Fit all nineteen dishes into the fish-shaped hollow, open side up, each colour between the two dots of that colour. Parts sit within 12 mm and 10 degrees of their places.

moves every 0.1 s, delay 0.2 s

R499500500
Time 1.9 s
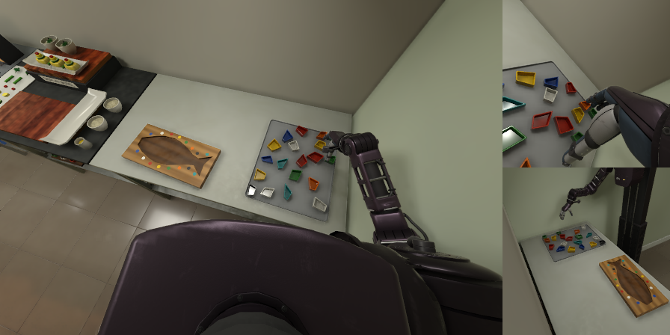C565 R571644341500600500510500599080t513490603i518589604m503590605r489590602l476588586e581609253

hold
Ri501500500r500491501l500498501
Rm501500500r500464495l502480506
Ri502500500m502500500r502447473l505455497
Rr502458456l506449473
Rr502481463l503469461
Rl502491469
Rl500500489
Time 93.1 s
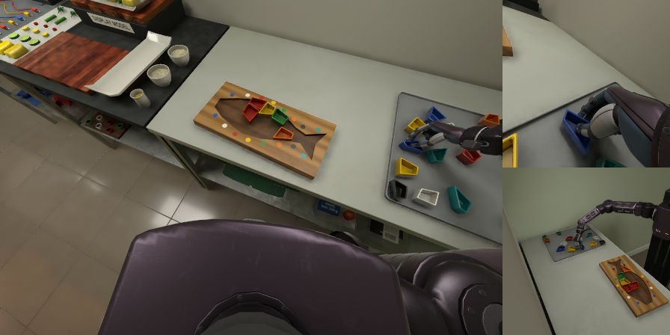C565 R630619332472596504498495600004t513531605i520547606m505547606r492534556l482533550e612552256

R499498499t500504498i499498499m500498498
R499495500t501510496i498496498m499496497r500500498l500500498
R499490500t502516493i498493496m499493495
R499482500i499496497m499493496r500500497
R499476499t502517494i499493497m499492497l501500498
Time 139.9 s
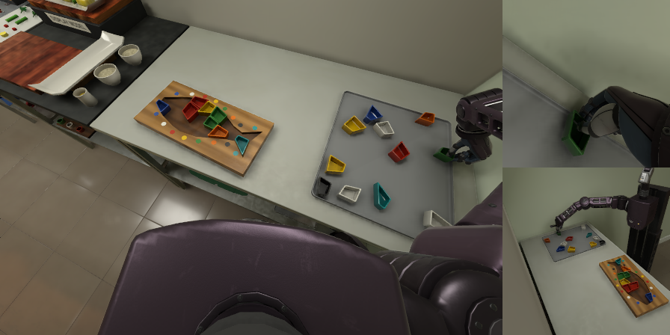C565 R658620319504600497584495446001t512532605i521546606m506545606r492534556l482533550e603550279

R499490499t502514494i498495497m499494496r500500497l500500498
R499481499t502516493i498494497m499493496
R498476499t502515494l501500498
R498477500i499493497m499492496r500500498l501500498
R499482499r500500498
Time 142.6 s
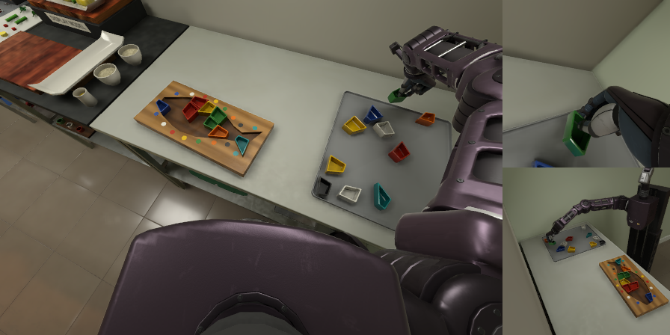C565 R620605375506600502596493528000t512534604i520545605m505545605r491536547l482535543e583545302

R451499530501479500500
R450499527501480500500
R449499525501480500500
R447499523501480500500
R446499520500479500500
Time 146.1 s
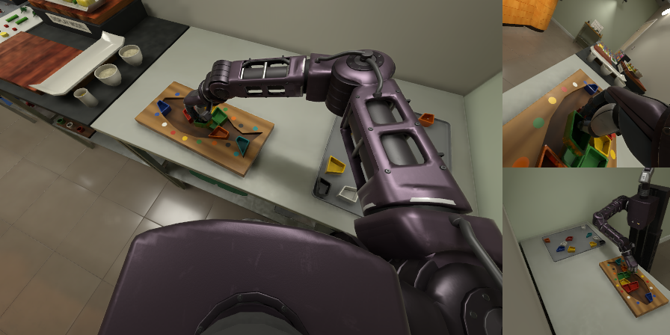C565 R452608346490599502409490541000t512534604i520545605m505545605r491536547l482535543e541553318

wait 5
R500500499
hold
R500500499
hold
hold
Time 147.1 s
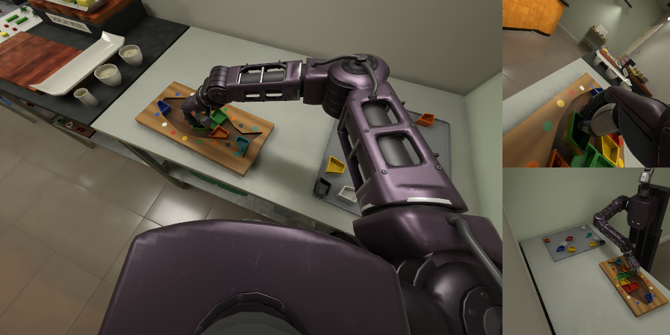C565 R451609344490599501408490539000t512534604i520545605m505545605r491536547l482535543e540554318

R499502499499502495500
R498505500498504491500
R497508500t500515494i498492497
R499510499500501497500
R500512499
R500512499
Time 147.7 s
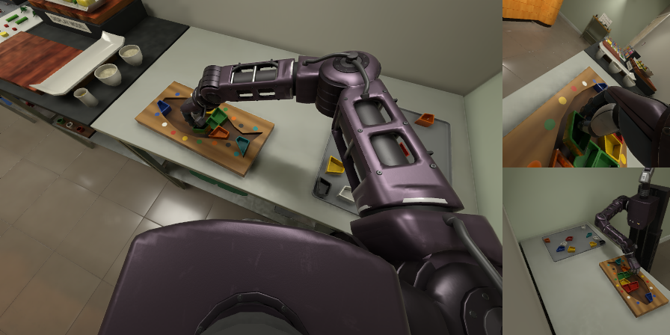C565 R451612344498600500409498542000t512534604i520545605m505545605r491536547l482535543e536553318

R501510499
R503507499
R504506499
R503504499
R501502499
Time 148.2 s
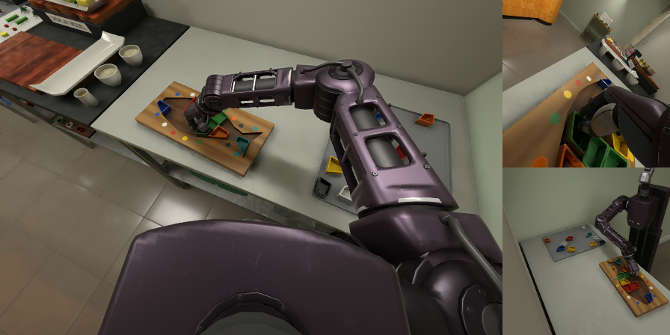C565 R452617344498600500409498542000t511534604i520545605m505545605r491536547l482535543e537556318

R500501499
hold
hold
Rt501508497i499496498m500496498
Rt501500500i500499500m500499500
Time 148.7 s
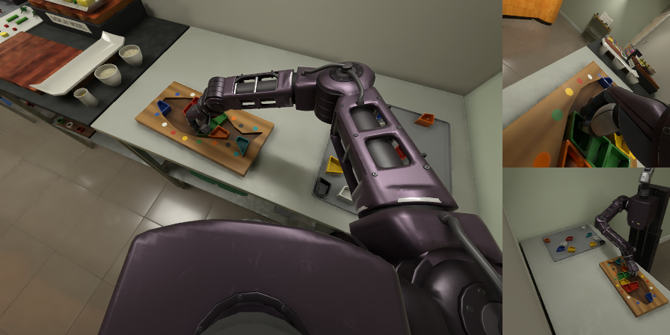C565 R453618344498600500409498542000t511534604i520545605m505545605r491536547l482535543e537557318

Rt500498500i500502500m500502500
Rt500496500i500504500m500504500
Rt500494500i500507500m500508500r500500501l500500501
Rt500494500r501497503l501497503
Rt501496500m500504500r500498505l500499504
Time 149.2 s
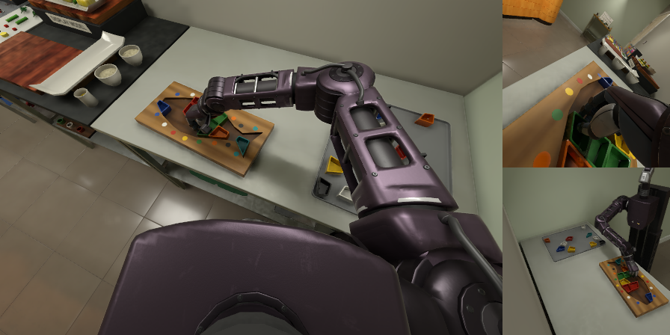C565 R453618344498600500409499542007t512529605i520549605m505549605r491536547l482535543e537557318

Rt501499500r500499503l501498504
R500495499r500500502l500500504
R500487499i499500500r500500502
R503482499
R508481498500501500500r500500502l501500501
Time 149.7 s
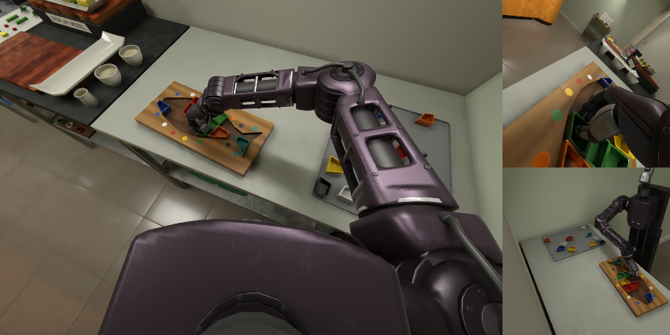C565 R453616344498600500409498542014t512526605i520552605m505553605r492533552l482533549e537556318

R518483497500502500500r500500502e519485500
R531485496500503500500e531486498
R544488495500504500500
R553492494500504500500r500500501
R558496493500504500500e555492486
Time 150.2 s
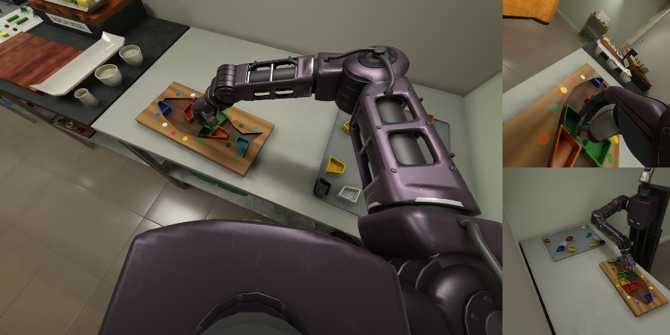C565 R465608343498600500411498545014t513526605i520552605m505553605r492533555l482533550e550550317

R559499492500504500500e555494481
R559500492500505500500e553495476
R559500493500505500500
R559500493500505500500
R559500492500504500500
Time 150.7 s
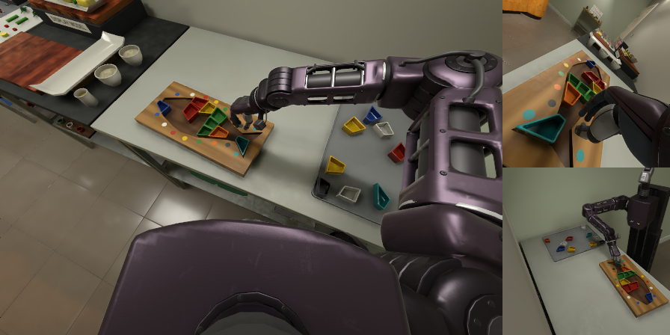C565 R494607340497600501415497552014t513526605i520552605m505553605r492533555l482533550e577547307

R558500493500504499500
R558500493499504499500
R558499493500505500500e534494458
R558499493500505500500
R558500493500505500500
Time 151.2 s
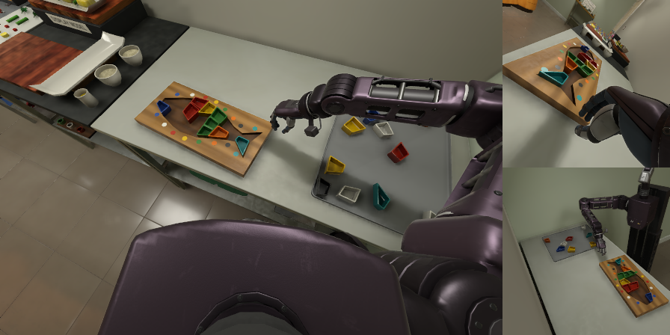C565 R522607337497600501419497558014t513526605i520552605m505553605r492533555l482533550e595546291

R558500493500504500500
R558500493500504500500
R559500493500504499500
R558500494500505499500
R558500494500505499500
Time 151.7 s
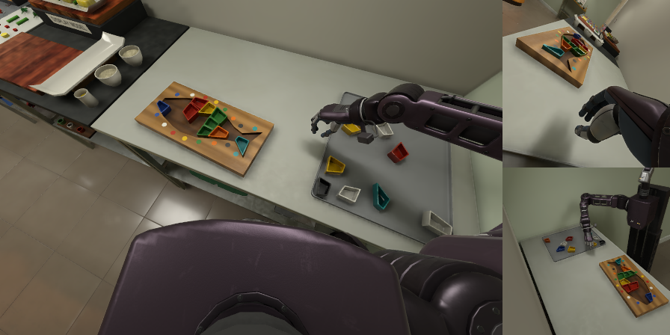C565 R555607333496600502424496565014t513526605i520552605m505553605r492533555l482533550e609547265

R558500494500504500500
R558500493500504500500
R559500493501504500500
R558500493501505499500
R556502494500505499500
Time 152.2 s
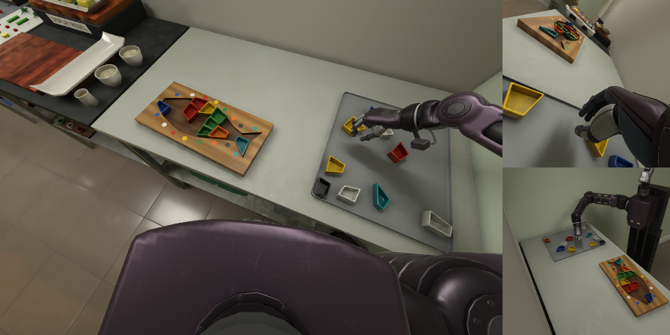C565 R585607330496600503430495571014t513526605i520552605m505553605r492533555l482533550e613549250

R553504494500504499500
R546508495500503499500
R537511496500503500500
R525512497500503500500
R515512499
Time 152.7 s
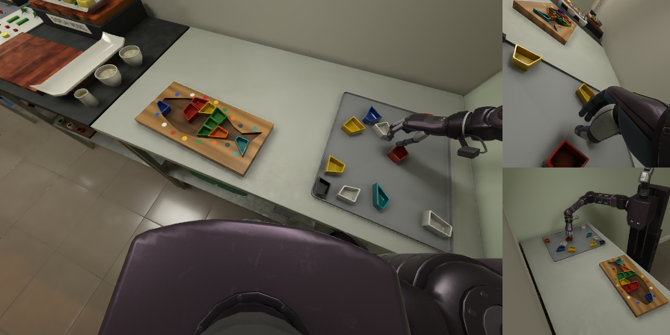C565 R609610327496600504434495575014t513526605i520552605m505553605r492533555l482533550e613550248

R507509499500501499500
R502505500
R499501500
hold
hold
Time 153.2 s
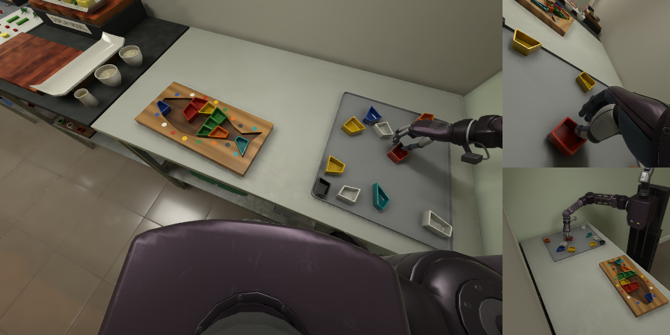C565 R615614327496600504436495577014t513526605i520552605m505553605r492533555l482533550e613551250

hold
hold
hold
R498499500
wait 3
R499505500
R499511500500499500500
R499515500
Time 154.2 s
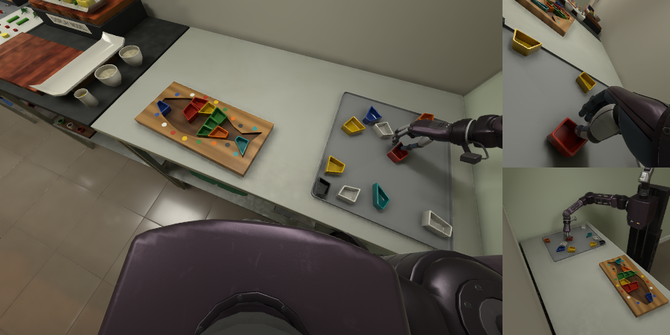C565 R615614327496600504436495577014t513526605i520552605m505553605r492533555l482533550e613551250

R499514500t500505500i500496500m500495500
R499509500
R498505500t500505500i500495500m500495500
Rt500505500i500495500m500495500
Rt500505500i500495500m500495500
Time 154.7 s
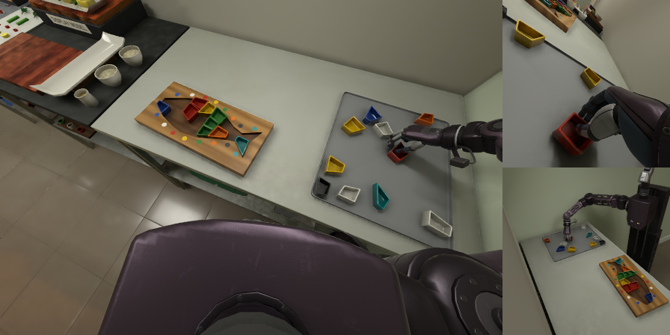C565 R615621327496600504436495576006t513530605i520549605m505549605r492533555l482533550e612553252

Rt500505500i500495500m500495500
R499498500t500504498i500498499m500498498
R500494499t501510496i499496498m500496497r500501498l500500499
R499487499t502516493i498494497m500494496r500500497l500500498
R499476500
